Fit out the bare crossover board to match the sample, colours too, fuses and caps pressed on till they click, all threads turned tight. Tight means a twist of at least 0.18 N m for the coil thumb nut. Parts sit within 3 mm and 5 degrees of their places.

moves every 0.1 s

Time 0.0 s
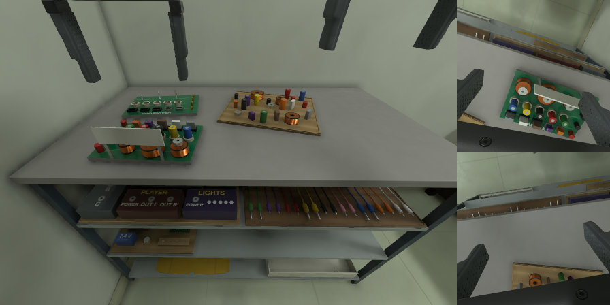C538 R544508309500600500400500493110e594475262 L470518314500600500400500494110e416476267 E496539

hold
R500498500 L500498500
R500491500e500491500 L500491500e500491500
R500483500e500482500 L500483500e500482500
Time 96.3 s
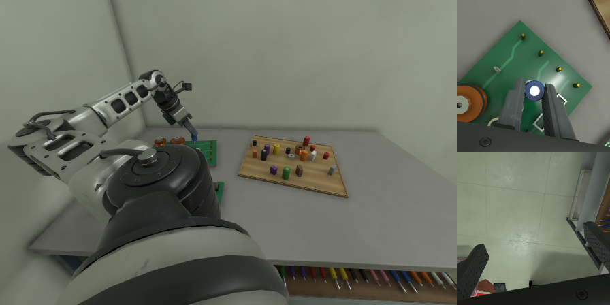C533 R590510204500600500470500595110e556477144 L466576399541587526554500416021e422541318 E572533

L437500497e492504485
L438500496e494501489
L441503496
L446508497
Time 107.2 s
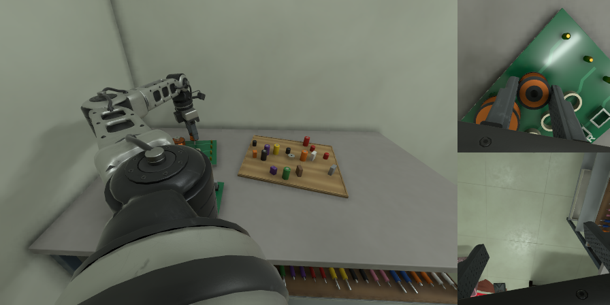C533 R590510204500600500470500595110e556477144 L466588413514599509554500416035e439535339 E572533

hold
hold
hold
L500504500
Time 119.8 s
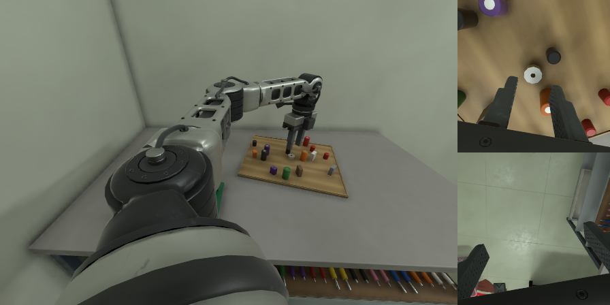C533 R590510204500600500470500595110e556477144 L562586389500600500584500554038e499533354 E572533

hold
L500508499
L500517499
L500523500
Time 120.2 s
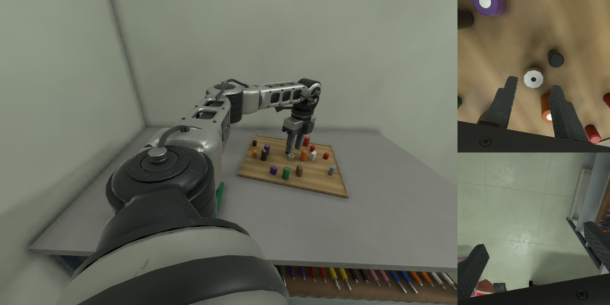C533 R590510204500600500470500595110e556477144 L562591389500600500584500553038e499534354 E572533

L500525500
L500519499
L500510500
L499504500
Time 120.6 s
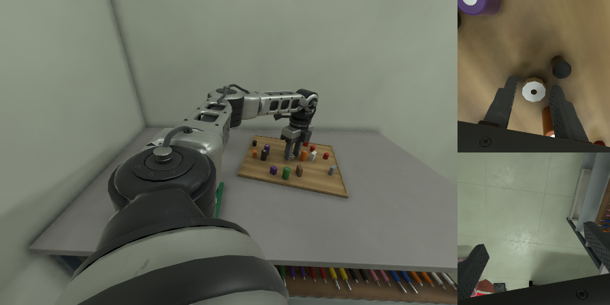C533 R590510204500600500470500595110e556477144 L562597389500600500584500554038e499536354 E572533

L500501500
hold
hold
L500500500500500500462
hold
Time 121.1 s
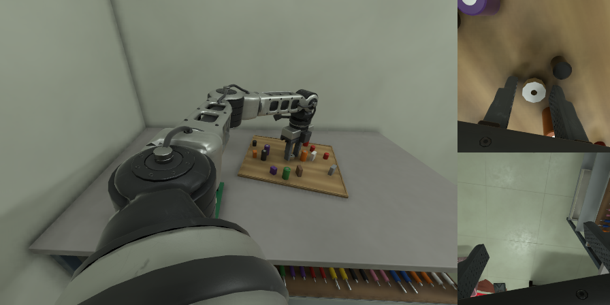C533 R590510204500600500470500595110e556477144 L562598389500600500584500553026e499536354 E572533

hold
hold
L500499500
L500492500
L500483500
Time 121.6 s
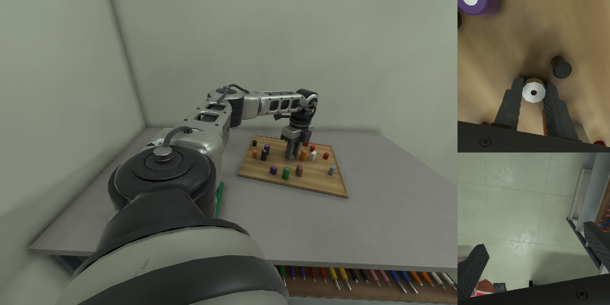C533 R590510204500600500470500595110e556477143 L562596389500600500585500553025e499536354 E572533

L500472500
L498466500500499500500
L491472502500495500500
L482482505500490500500
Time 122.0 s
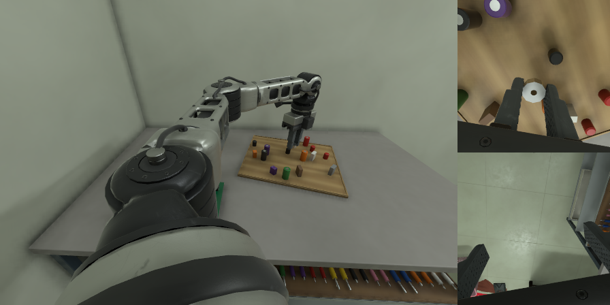C533 R590510204500600500470500595110e556477144 L560584389500600500583500556025e497533354 E572533

L466492509500482500500
L451498512499474500500
L442500514499470500500
L440500514500468500500
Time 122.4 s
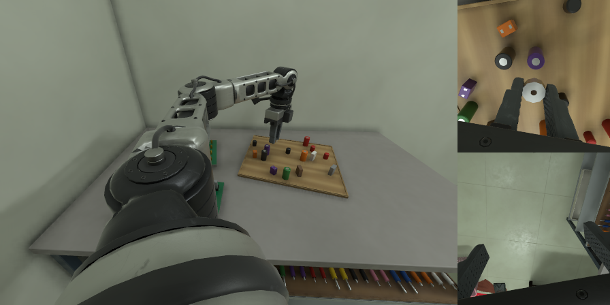C533 R590510204500600500470500595110e556477144 L541582394500600500558500581025e481533355 E572533

L439500514500468500500
L439500514500468500500
L439500515500467500500
L439501515500467500500
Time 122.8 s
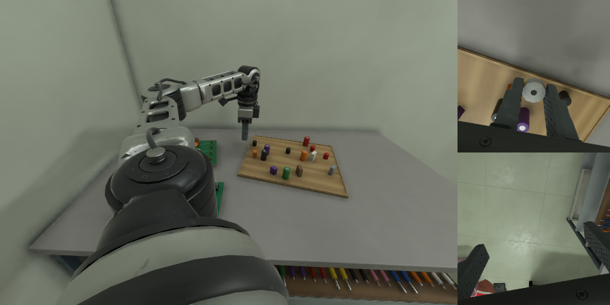C533 R590510204500600500470500595110e556477144 L514582401500600500512500599025e462534351 E572533

L439500515499468500500
Re500500499 L439500515500468501500e476504489
L439500515500468501500e479505489
L440501514500468500500e483503491
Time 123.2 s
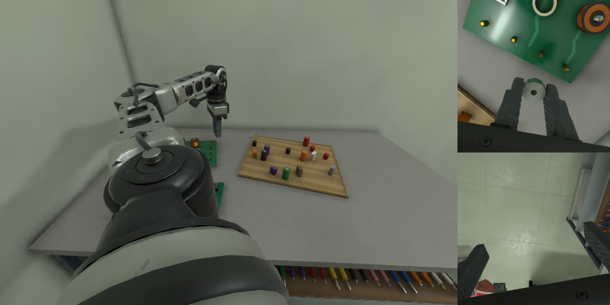C533 R590510204500600500470500595110e556477143 L487582408500600500463500593025e450535346 E572533

L445503513500471500500
L453505511500475500500
L468506508500483501500
L483505505501491501500
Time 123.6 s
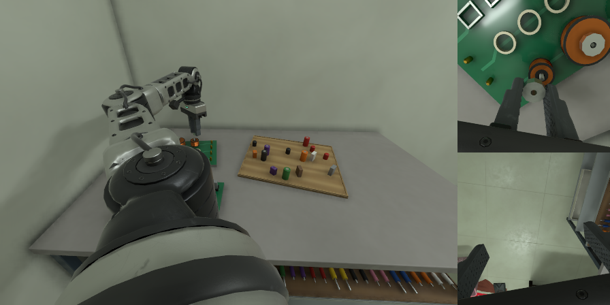C533 R590510204500600500470500595110e556477143 L468584412501600499433501575025e447535344 E572533

L495503502
hold
hold
L500500500
hold
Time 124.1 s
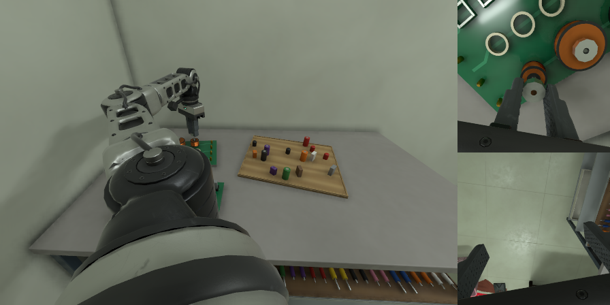C533 R590510204500600500470500595110e556477143 L466585413500600500430500572025e446535344 E572533

L500503500
L501508500
L501511501
L500511500
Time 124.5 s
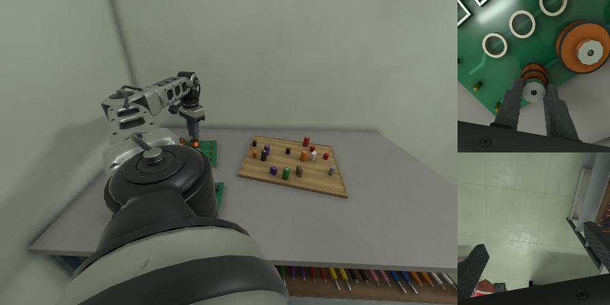C533 R590510204500600500470500595110e556477143 L466588413500600500430500572025e446535344 E572533

L500508500
L500504500
hold
hold
L500502500499523500500
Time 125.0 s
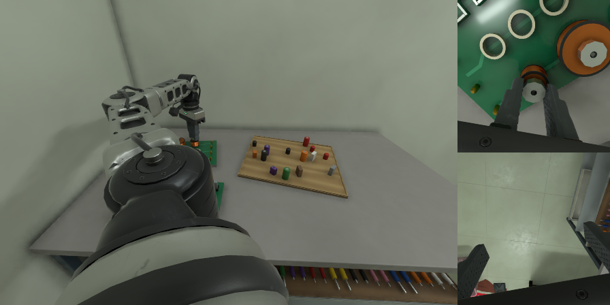C533 R590510204500600500470500595110e556477143 L466590413500600500430500572025e446536344 E572533

L500502500499547500500e501502499
L500501500500556500500
L500501500500557500500
L500501500500558500500e500500500
